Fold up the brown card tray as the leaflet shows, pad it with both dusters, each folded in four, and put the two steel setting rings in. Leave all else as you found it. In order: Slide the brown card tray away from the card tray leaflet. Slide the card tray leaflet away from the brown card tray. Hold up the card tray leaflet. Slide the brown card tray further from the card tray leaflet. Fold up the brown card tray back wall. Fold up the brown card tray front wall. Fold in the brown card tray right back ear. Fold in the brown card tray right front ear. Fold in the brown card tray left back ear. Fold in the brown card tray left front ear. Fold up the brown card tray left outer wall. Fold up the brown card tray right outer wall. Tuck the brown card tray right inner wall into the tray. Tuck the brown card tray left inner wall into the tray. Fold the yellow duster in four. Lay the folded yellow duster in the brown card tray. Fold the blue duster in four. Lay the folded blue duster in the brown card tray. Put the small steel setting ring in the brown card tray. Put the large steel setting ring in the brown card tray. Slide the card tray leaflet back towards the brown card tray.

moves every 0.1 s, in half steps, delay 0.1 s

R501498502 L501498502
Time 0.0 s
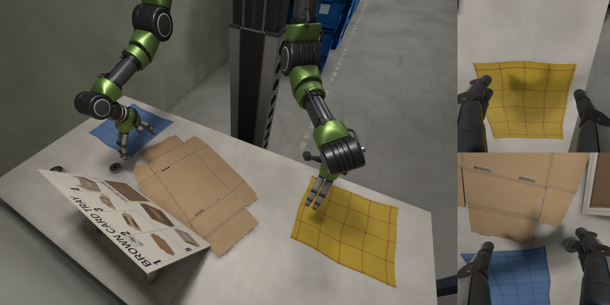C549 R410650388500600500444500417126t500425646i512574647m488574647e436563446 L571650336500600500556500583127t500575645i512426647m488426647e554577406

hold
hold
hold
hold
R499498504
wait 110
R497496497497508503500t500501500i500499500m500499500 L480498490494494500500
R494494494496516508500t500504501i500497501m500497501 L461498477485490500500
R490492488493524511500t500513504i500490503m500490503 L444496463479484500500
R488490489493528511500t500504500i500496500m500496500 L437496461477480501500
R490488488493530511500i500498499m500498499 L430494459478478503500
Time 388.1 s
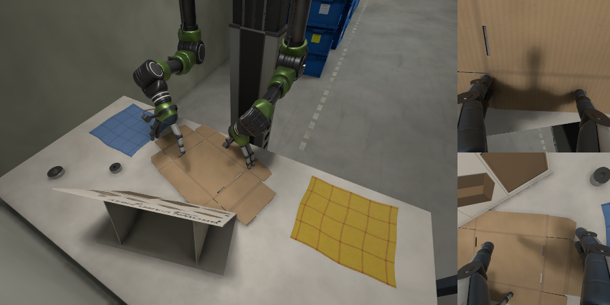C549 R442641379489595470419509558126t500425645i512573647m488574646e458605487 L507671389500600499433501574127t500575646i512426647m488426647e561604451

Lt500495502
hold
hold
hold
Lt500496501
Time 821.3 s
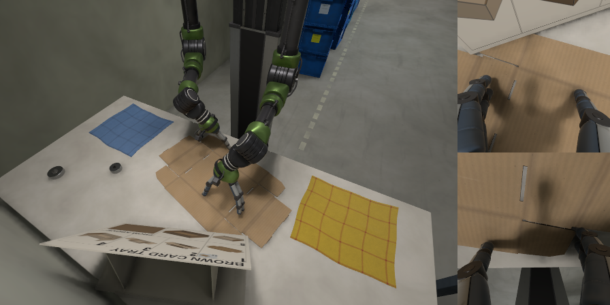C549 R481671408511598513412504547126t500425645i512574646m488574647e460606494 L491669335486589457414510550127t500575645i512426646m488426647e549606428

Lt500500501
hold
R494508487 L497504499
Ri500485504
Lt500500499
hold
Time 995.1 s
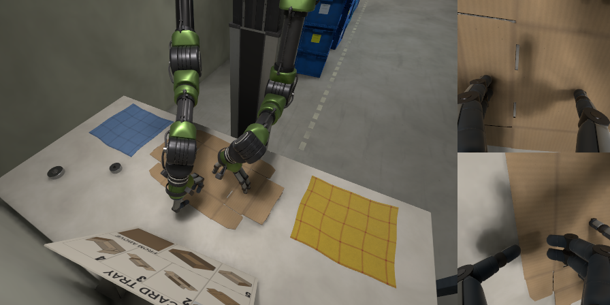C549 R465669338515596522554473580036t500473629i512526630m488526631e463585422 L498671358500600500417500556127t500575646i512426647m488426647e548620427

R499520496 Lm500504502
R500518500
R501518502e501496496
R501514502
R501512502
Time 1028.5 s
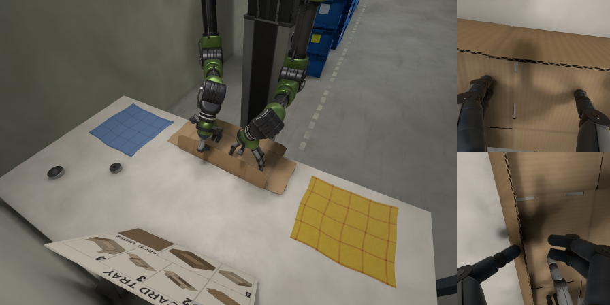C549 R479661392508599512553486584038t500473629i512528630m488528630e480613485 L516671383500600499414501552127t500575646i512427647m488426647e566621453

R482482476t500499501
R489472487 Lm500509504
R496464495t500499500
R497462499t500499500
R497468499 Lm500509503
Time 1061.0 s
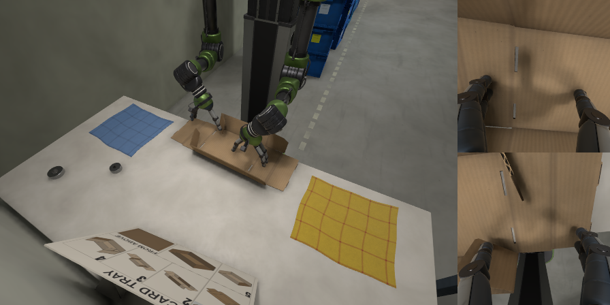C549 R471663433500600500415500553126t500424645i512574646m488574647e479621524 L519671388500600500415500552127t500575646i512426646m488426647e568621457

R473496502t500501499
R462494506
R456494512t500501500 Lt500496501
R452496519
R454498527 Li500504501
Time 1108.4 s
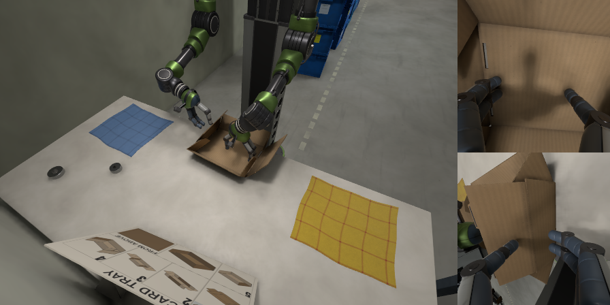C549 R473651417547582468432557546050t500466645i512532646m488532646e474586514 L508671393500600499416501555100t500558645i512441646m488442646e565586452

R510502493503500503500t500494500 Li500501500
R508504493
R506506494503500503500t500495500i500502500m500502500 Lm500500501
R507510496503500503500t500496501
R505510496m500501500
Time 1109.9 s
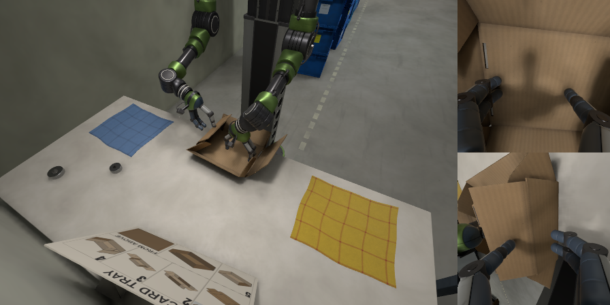C549 R475653416544584470430554547056t500462646i512535646m488535646e474585513 L508671393500600500416500555100t500558646i512441646m488442646e565586452

R497502503
R494502506 L503516503
R490502507 L503514503
R488502510 L503508503501500502500t500501500
R488500510 L502500499504492505500i500500501
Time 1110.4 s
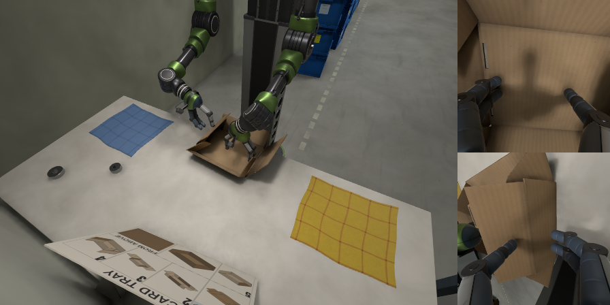C549 R473653417544584470430554547053t500465646i512535646m488535646e474586514 L508671393500600500416500555100t500558646i512441646m488442646e565586452

R490500509 L496490495506486511500t500502499i500499500m500499500
Rt500500499 L493476490506482513500m500499500
Rt500499499 L489464485507480515500t500502500i500498500m500498500
L486458481506480513500t500502500
Rt500498500 L486462481506478513500i500498500
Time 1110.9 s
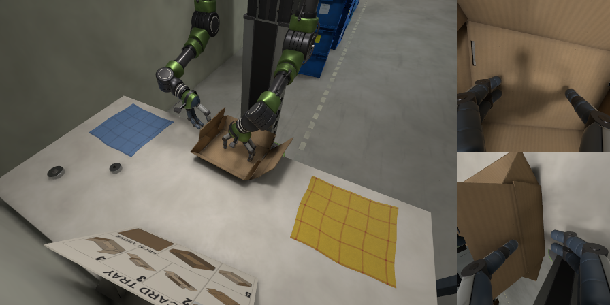C549 R472653418544585470430553547053t500465645i512535646m488535646e474586515 L506667390493600503411492545104t500561645i512440646m488440647e566586453

L483468480504476513500t500501500
L483474478505472515500t500502500i500499500m500499500
R500500500 L481476474505470515500i500499500
L481478474504470513500i500498500m500498500
L481480474502470514500
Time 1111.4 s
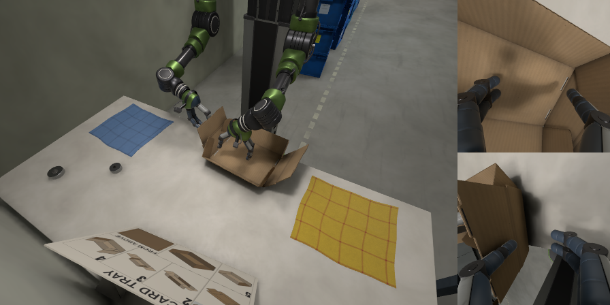C549 R472653418544585470430553547054t500464645i512535646m488535646e474586514 L502660385482598505405481526108t500563645i512439647m488439647e566586453

L481484473502470514500t500501500
L483488474502470514500m500499500
L483492472502470512500
L483496472501468508500
L482500470500468506500
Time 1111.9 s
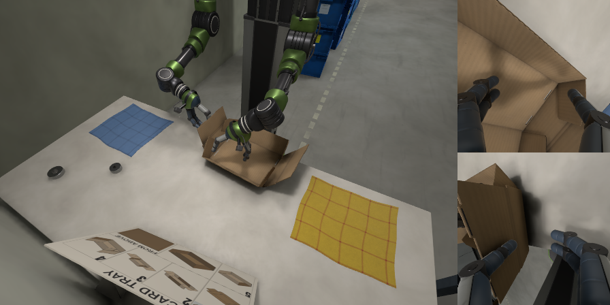C549 R472653418544585470430553547054t500464645i512535646m488535646e474586514 L498657380473596502404473506110t500564645i512437647m488437647e566586453

L482502470499468503500
L487504471499468503500i500499500m500499500
L490506474499468503500
L493510483499472503500
L496516493498482501500
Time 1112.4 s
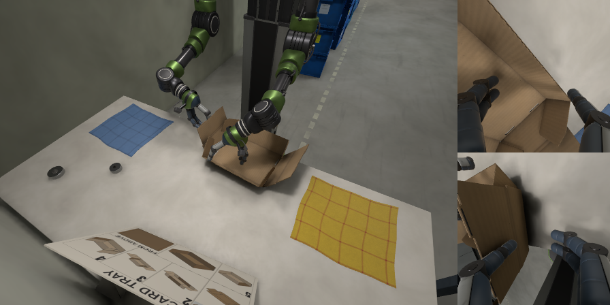C549 R472653418544585470430553547054t500464645i512535646m488535646e474586514 L495658372470595494407470480111t500564645i512437647m488436647e566586452

L499524498
L502530499
L500534500
L500532500499498498500
L501526502499500498500
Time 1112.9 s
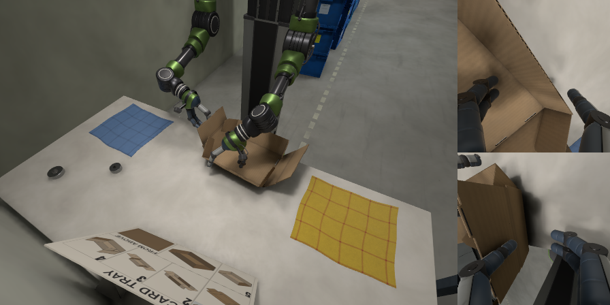C549 R472653418544585470430553547054t500464645i512535646m488535646e474586514 L494664371471595492408470475111t500564645i512436647m488436647e565585451

L501516504500504500500
L502510506501506502500
L500510506501508502500
L501510508499512503500
L500510513499518503500
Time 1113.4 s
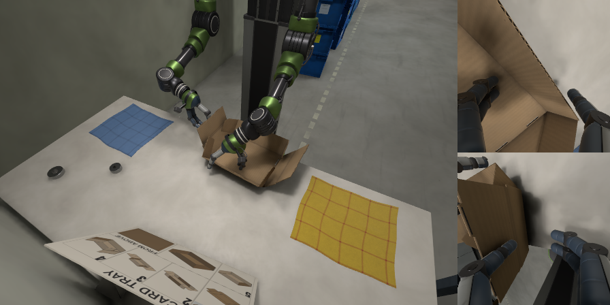C549 R472653418544585470430553547054t500464645i512535646m488535646e474585514 L494666371472596493407471478111t500564645i512436646m488437646e564585449

L500510515499524504500
L501508516500528506500
L504508518501530508500
L504508518501532508500t500501500
L504508518500532506500i500501501m500498500
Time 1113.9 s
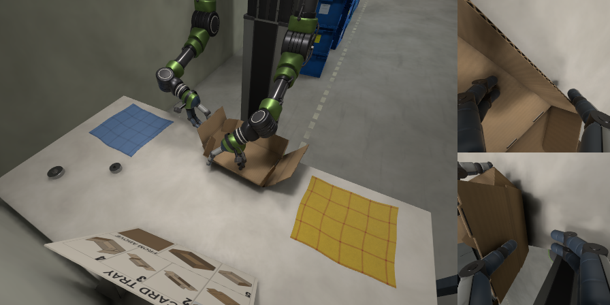C549 R472653418544585470430553547054t500464645i512535646m488535646e474586514 L494666374470596498405470494111t500565645i512435646m488438647e563585446

L504508518500530506500m500497500
L503508516500528506500t500499501m500496500
L505508515501526508500i500503502
L504508513501524508500m500495499
L506508511501520508500
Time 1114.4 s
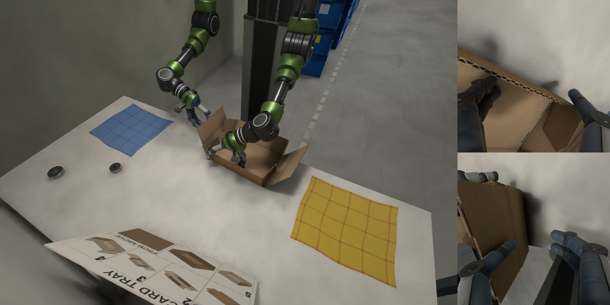C549 R472653418544585470430553547054t500464645i512535646m488535646e474586514 L494666377469595504406469513112t500565646i512434646m488439648e562584443

L505508509501514508500i500503501
Lt500497501i500505501m500501500
L502510506502506506500t500492501i500507502m500506501
Rt500499501 Lt500489501i500510502m500508501
Lt500492501i500509502m500507501
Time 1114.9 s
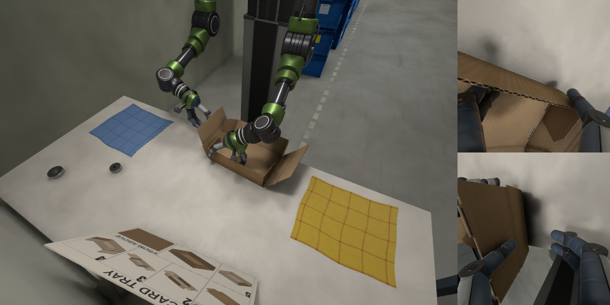C549 R472653418544585470430553547054t500464645i512535646m488535646e474586514 L495666377469595506407468519107t500561647i512435646m488439647e561584442

Lt500498500i500507501m500501500
Lt500501500m500498500
Lt500504499i500504501m500496499
L498508501502494506500t500504499m500496499
L497508497501484504500t500504499i500503501
L498510492501476504500t500503500m500496500
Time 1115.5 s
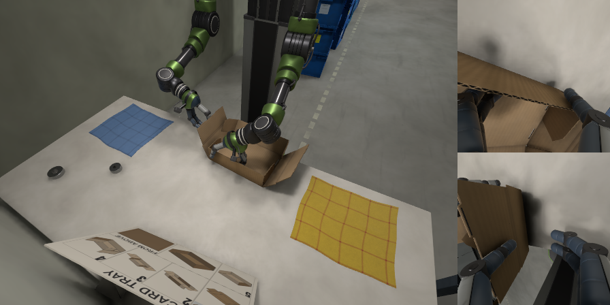C549 R472653418544585470430553547055t500463646i512535646m488535646e474586514 L495666377468595506407468519104t500560646i512435645m488442647e562584442

L497510490501472502500
L499508490501472502500t500502500i500502501
L499508490500470500500
L499508490500470500500m500498500
L498508488500470500500t500502500i500499501m500497500
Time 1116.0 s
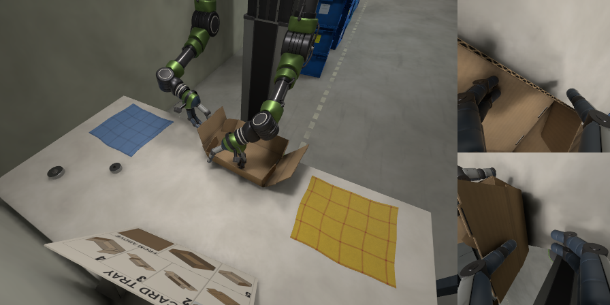C549 R472653418544585470430553547055t500463646i512535646m488535646e474586514 L494666374470595500405470499109t500563646i512437646m488439647e563585446

L501506489500470500500
L503506491499470498500m500498500
L507502489499478498500
L513496489501488496500
L519492488501496496500i500497499
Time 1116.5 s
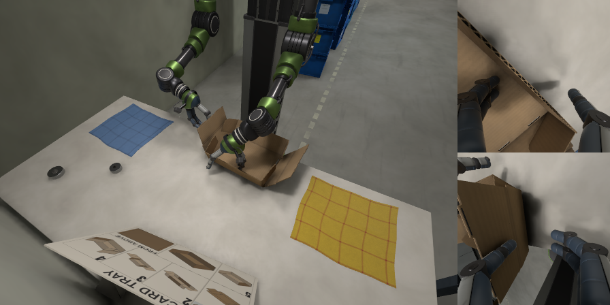C549 R472653418544585470430553547055t500463646i512535646m488535646e474586514 L494666371474596494406474478111t500565646i512438647m488436647e563585449

L522488485501498496500
L529490480m500501500
L536492476i500500499
L543496470i500501500
L549498468500502500500
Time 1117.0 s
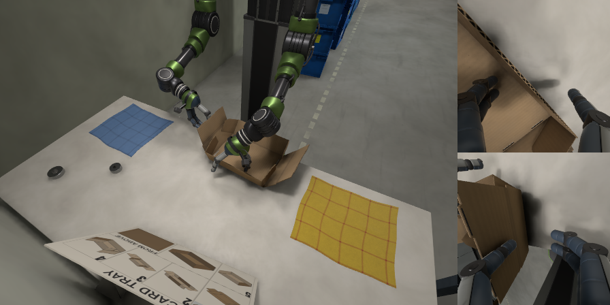C549 R472653418544585470430553547055t500463646i512535646m488535646e474586514 L500665367477597494406476476112t500565646i512436646m488437647e564585447

L545500469
L538500475
L526500483
L518500490499500504500
L511504496498502507500
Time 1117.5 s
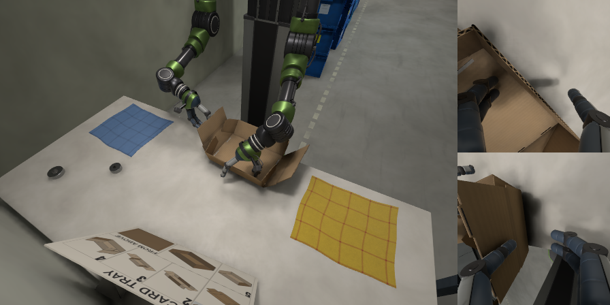C549 R472653418544585470430553547055t500463646i512535646m488535646e474586514 L508665361476597494406476477112t500565646i512437647m488437647e564585445

L508508499498502507500
L507512502498502507500
L504512501498502507500
hold
L503510501
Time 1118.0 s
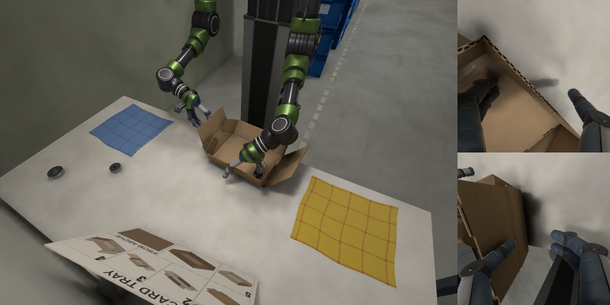C549 R472653418544585470430553547055t500463646i512535646m488535646e474586514 L510666360472596494407471479112t500565646i512437647m488437647e565584444

Li500499500m500499500
hold
hold
R517498534501504504500m500501500
R531498566504508507500i500501500 Li500498500m500498500
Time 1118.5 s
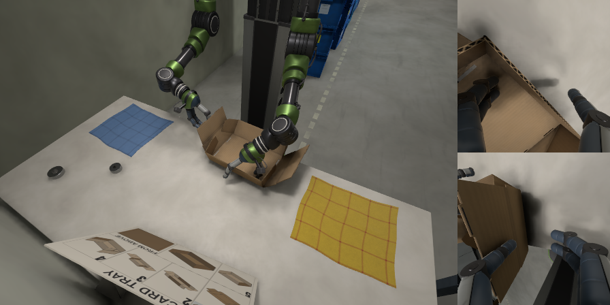C549 R471653418544585470430553547055t500463646i512535646m488535646e474586514 L510666360472596494407472478111t500565646i512437646m488437646e565584444

R543500589505512509500
R547500588503514510500t500498499i500502500m500502500
R547500582503514510500
R546502573503512510500t500498500
R543502564505512509500
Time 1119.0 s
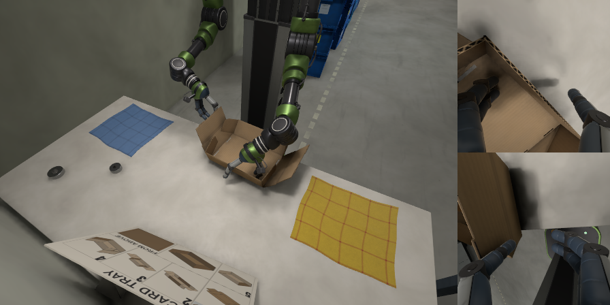C549 R480653436535588469431547555058t500462645i512537646m488537646e486584538 L510666360472596494407472478111t500565646i512437647m488437647e565584443

R543504558505512509500t500499500i500502500m500502500
R547508550506514511500 Li500497500
R551512543506516513500t500499500m500502500 Lm500497500
R558520532507518515500
R564528522507518515500t500498500i500502500m500502500 L501510504
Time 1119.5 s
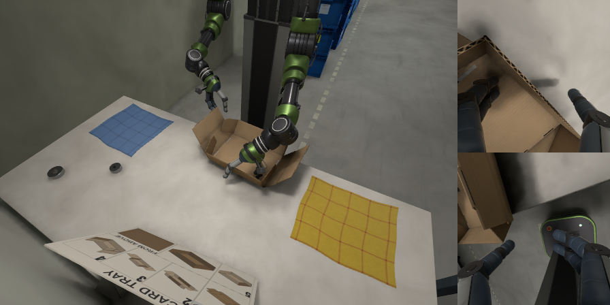C549 R490655448524592470434538564061t500460645i512538646m488539646e486580555 L510666360472596494407472478112t500565646i512437647m488437647e565584443

R566534509507518515500 L502510506500510506500m500497500
R562532497506518513500 L501510510498518507500i500497500
R560530479 L500510515498526507500i500497500
R557528467 L501510516498530507500
R551524463 L501510516501532508500
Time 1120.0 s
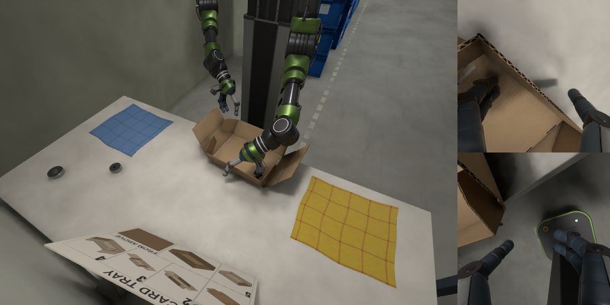C549 R503662448512595472439529573064t500459645i512540646m488540646e472580554 L510666362471596496405470488112t500565646i512436647m488437647e564584442

R541518464 L503510516501532508500
R524510469 L503510516501530508500m500495499
R508504472 L505510515501528508500
R493498471 L504510513501526508500
R486496469 L504510513502524508500t500499499i500501500m500494498
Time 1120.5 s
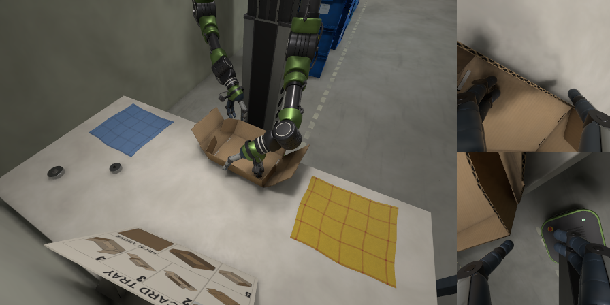C549 R509665441512595472439529574064t500459645i512540646m488540646e472583546 L510666365468595502405468508112t500565646i512434646m488438647e564583438

R483494466 L504512511502520508500
R481494466 L503510510502518508500m500493498
R483494472 L502510508500514506500i500502501
R484494476 L502512508500510506500
R488496481 Li500503501
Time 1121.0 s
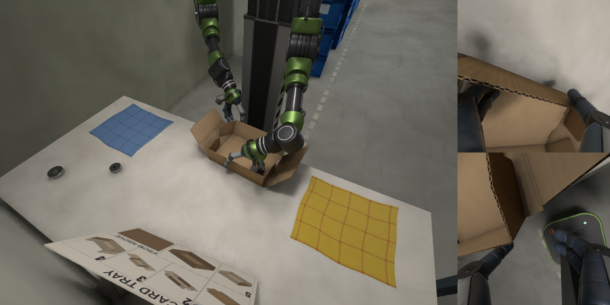C549 R505664435512595472439530573064t500459645i512540646m488540646e475584542 L510665366468594506407467519111t500564645i512434646m488438647e563583435

R489498487 L501512504502506506500t500501500m500493498
R496500493 Li500503502m500492499
Li500504502
hold
R500500500500500500500 L500500500500500500500t500500501i500504502m500492498
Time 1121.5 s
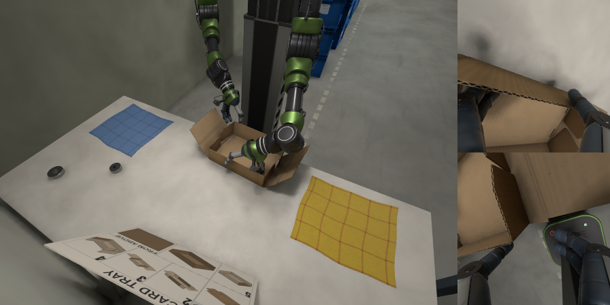C549 R504663433512595472439530573065t500458645i512540646m488540646e476584541 L510665367468594507408467520112t500565645i512435646m488438647e563582435

Li500505502m500491498
hold
Li500502500m500499499
Rt500500501 Lm500501500
R499500498 L501502504i500499499m500502500
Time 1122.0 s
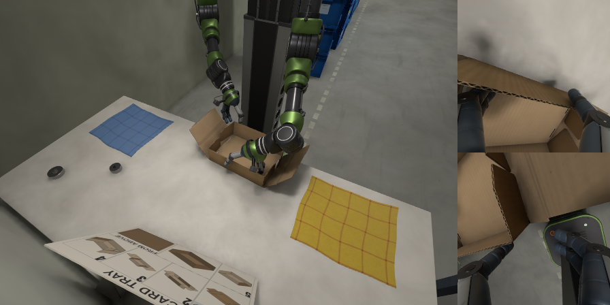C549 R504663432512595472439530573064t500459645i512540646m488540646e475584541 L510665366468595507407468520114t500565646i512439648m488431645e563583435

R495498491 L501504504501502504500t500499500i500498499m500503501
R491498486 L500508506m500504501
R491498486501502502500t500499500 L500510506500502506500m500506501
R494496495 L501514508501502508500i500499500m500507502
R499496509t500499499 L501516508
